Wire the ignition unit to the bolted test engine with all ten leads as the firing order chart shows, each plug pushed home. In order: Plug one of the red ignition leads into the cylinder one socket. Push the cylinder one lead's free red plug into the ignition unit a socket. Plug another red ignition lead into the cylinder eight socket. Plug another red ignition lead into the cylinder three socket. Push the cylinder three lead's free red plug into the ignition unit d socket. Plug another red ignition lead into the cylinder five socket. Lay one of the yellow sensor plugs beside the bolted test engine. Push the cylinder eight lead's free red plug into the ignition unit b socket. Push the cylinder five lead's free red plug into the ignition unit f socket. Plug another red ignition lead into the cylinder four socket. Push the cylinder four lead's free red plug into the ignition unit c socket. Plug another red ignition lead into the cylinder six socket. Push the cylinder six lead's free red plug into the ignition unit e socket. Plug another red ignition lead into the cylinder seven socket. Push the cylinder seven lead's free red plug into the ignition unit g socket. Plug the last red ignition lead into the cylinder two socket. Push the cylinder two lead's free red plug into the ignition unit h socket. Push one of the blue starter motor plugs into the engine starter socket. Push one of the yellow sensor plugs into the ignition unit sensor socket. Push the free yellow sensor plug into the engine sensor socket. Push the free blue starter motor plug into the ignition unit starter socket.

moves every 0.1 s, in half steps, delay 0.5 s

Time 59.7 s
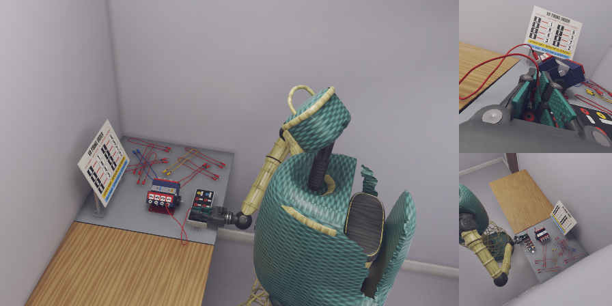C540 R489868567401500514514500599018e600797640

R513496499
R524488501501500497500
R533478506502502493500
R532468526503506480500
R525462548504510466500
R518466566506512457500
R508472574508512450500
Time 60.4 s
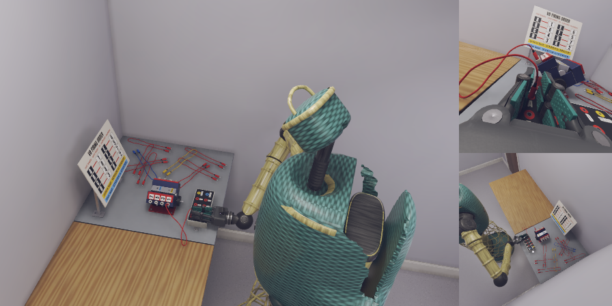C540 R491867566401500514514500599016e602796641

R504476580507512448504
R504480587506514450500
R507482594506516450509
R510486608503518454500
R513490620501518459510
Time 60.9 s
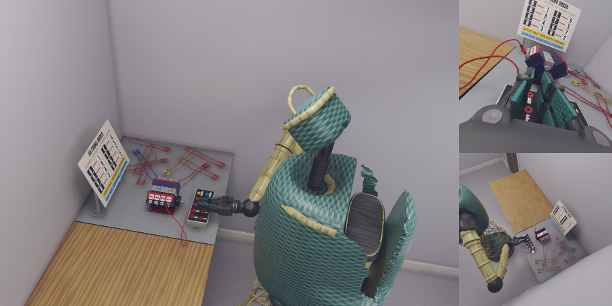C540 R498860578406527522521491597016e614776646

R514496628499518464500
R517500629496520469510
R517508618487522468500
R516516601476524467508
R515524576465526466500
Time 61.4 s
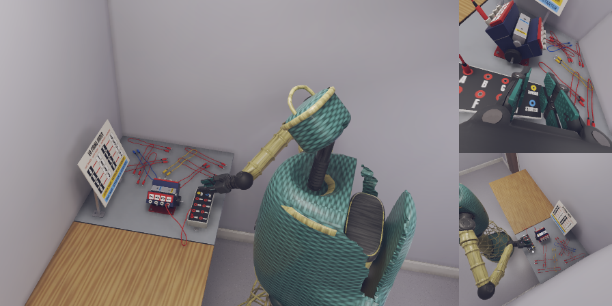C540 R500855604431563536527476593031e625759647

R512530553459526467500
R511534539456528466505
R510540535456528464500e452520508
R509548529460526464500e445530509
R508554520470520473500
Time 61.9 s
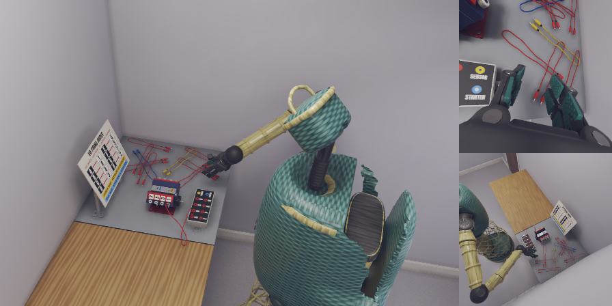C540 R505857635460584536537479590053e630753646

R504548511483514483500
R501534504493506492500
R502522499499502496500
R501510497
hold
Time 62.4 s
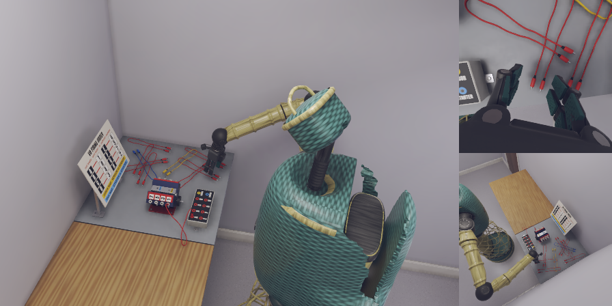C540 R507868645494600505555499584058e618758648

hold
R499500498500500500460
R499504498500496500460
R497508497500492500461
R494508496502490499500
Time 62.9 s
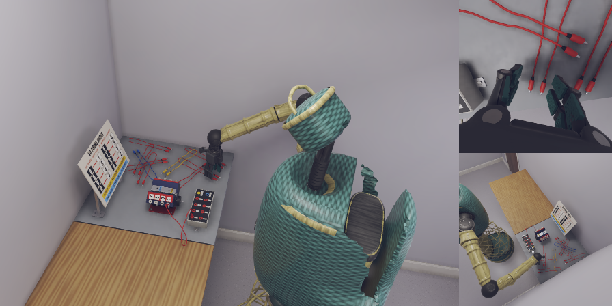C540 R508875647500600500559500581058e614760649

R493508494502492499500
R495506493500492500500
R496508495500492500500
R497510497
R499510498
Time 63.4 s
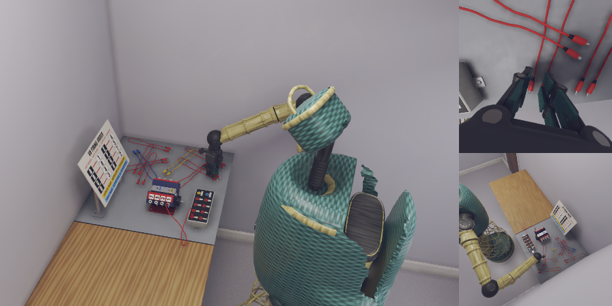C540 R507877646500600500555500583016e613761649

R501510497
R501510497
R500510500
R500508500
R500508500
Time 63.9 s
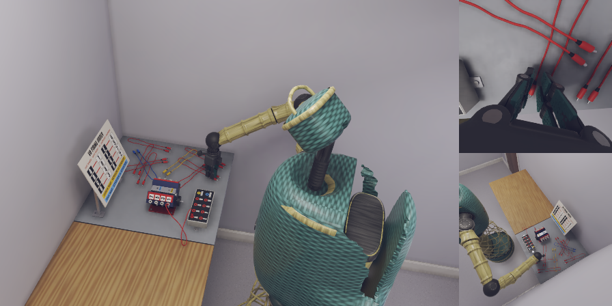C540 R506879646500600500550500586016e611762649

R499510498
R499498498
hold
hold
hold
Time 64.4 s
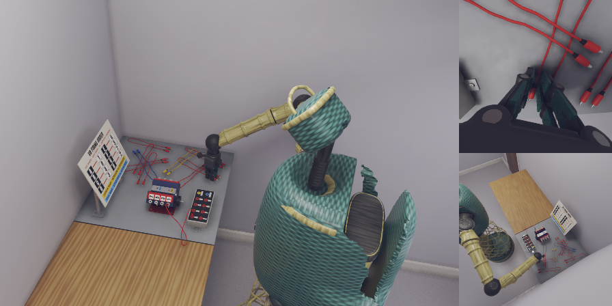C540 R507882645500600500550500586016e610763649

hold
hold
R500498500500500500484
hold
hold
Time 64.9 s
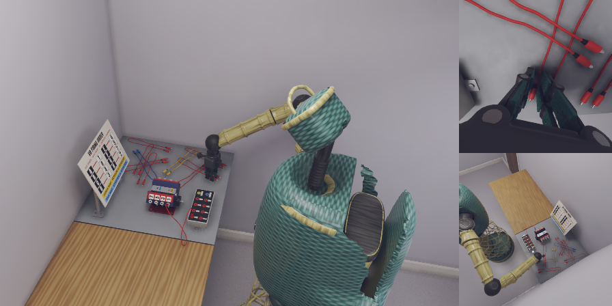C540 R506882645500600500550500586016e610763649

hold
hold
hold
R499492498
R497480499
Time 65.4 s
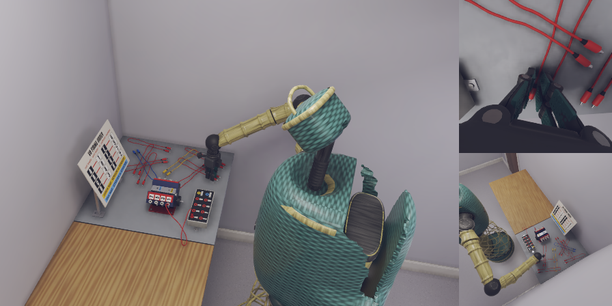C540 R507882646500600500550500586009e610763649

R493460503
R484442508
R468422517
R455410527
R446400532501500502500
R445394535502498506500
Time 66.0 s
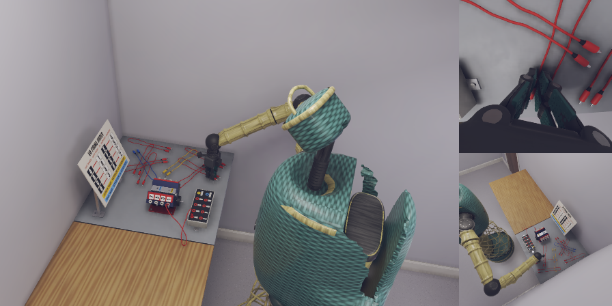C540 R506879646500600500550500586009e611761649

R457388532506496515500
R474386527508494525500
R495380521511486534500
R514374518517476536500
R523372515520466535500
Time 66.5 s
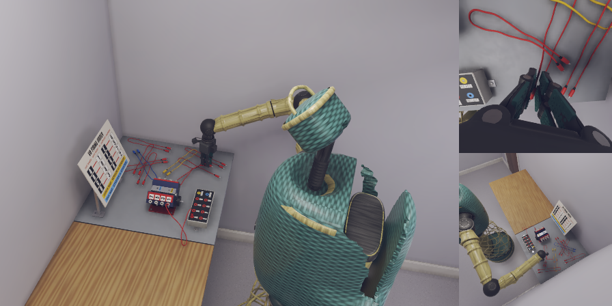C540 R496857652499600500550500586009e610757649

R524374512522458528500
R525376514526452522500
R525374514530448516500
R526374511535444512500
R526378511536444509500
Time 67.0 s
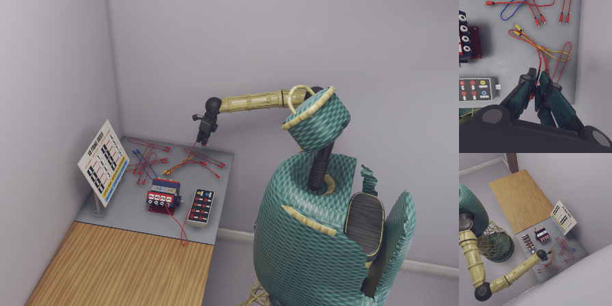C540 R493825659472596509537502593009e630749646

R522382511535448506500
R516386509530454501500
R510390504523466499500
R505394502514480499500
R502408499508490499500
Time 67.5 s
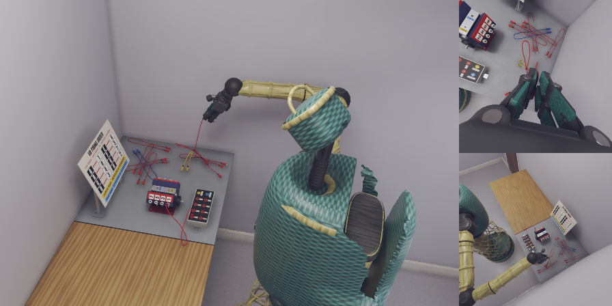C540 R499791663451586515491478597009e649746639

R499422498
R499444496
R496464495
R497482497
hold
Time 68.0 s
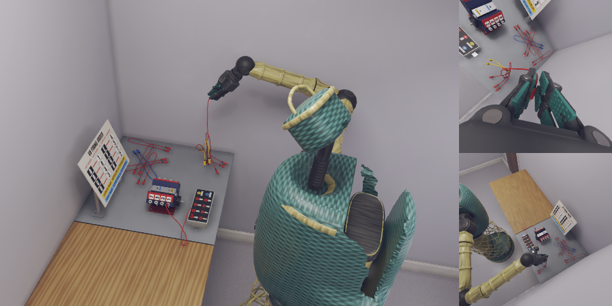C540 R503762666445582516462459583009e649746639

R500498496
hold
hold
hold
hold
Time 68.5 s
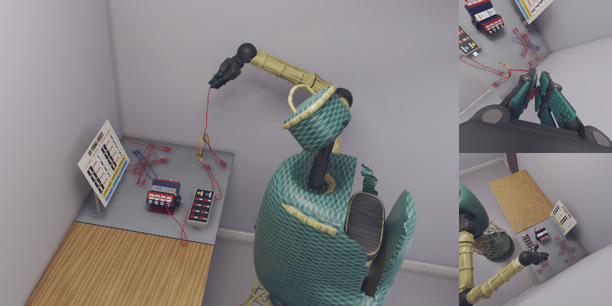C540 R503751666445582516462458583009e647746640

R498498494
hold
hold
hold
hold
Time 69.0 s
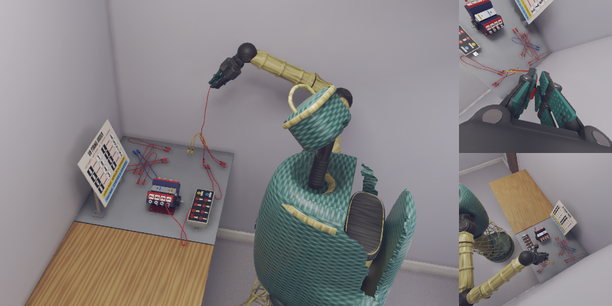C540 R503751665445582516462458583009e646746640

hold
hold
R499500498
hold
hold
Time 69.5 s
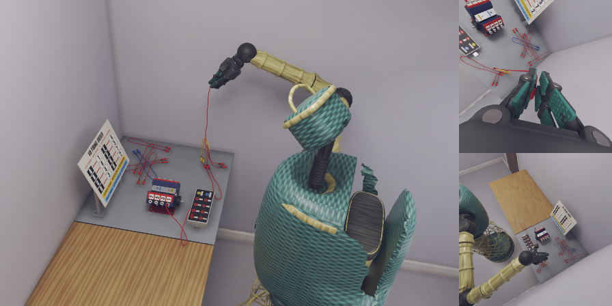C540 R503751665445582516462458583009e646746641

hold
hold
hold
hold
hold
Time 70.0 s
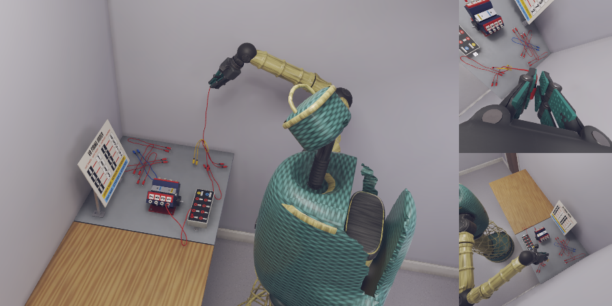C540 R503751665445582516462458583009e646746641

hold
hold
hold
hold
hold
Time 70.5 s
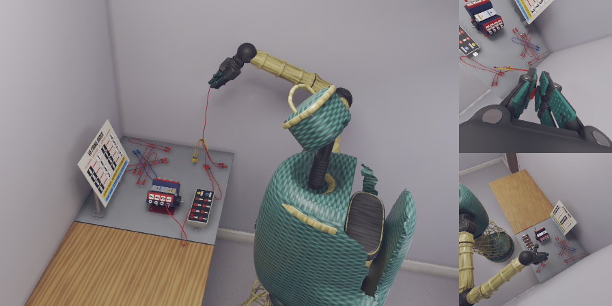C540 R503751665445582516462458583009e646746641

hold
hold
hold
hold
hold
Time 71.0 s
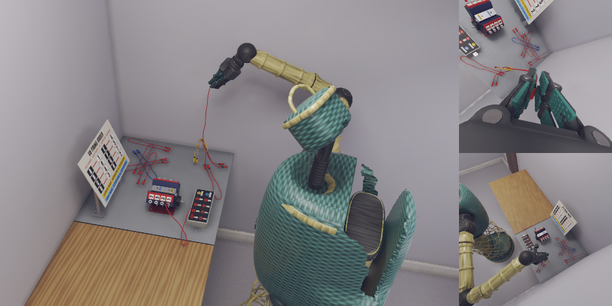C540 R503751665445582516462458583009e646746641

hold
hold
hold
hold
hold
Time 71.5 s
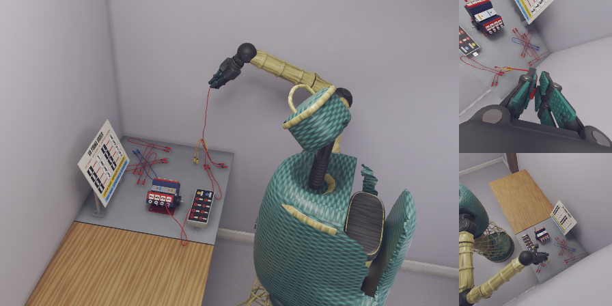C540 R503751665445582516462458583009e646746640

R499498496500502500500
R497498497498502501500
R495498498497504499500
R492500501495508498500
R487500501492512497500
R483502500490516497500
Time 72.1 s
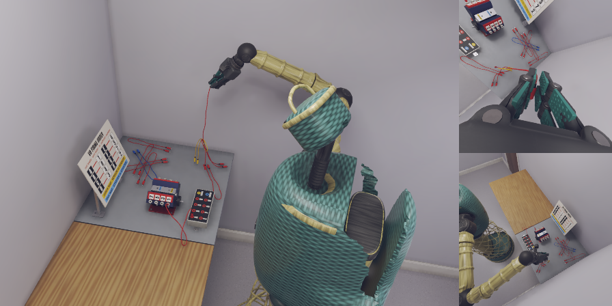C540 R503751665445582516462458583009e646746641

R480506499488522496500
R478510500483528496500
R474516495481532495500
R469522493480536493500
R464530486479540491500
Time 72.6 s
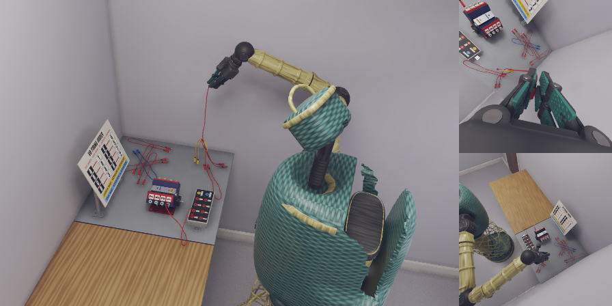C540 R501751666448584516469464588009e642745642

R458534482479542491500
R453540478482542492500
R449542475484542491500
R447546469484542491500
R446548468486540493500
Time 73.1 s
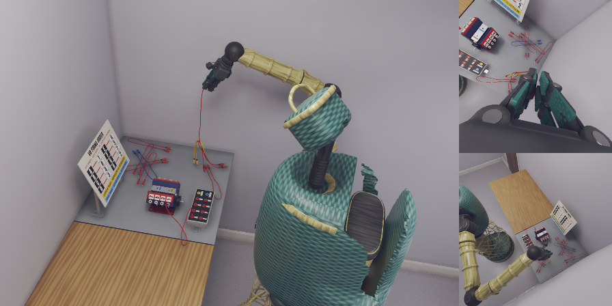C540 R493757666458589515497482598009e631743646

R445554464491540495500
R444560458498544494500e432510508
R441570450505548496500
R439582444509552496500
R439590444514556499500
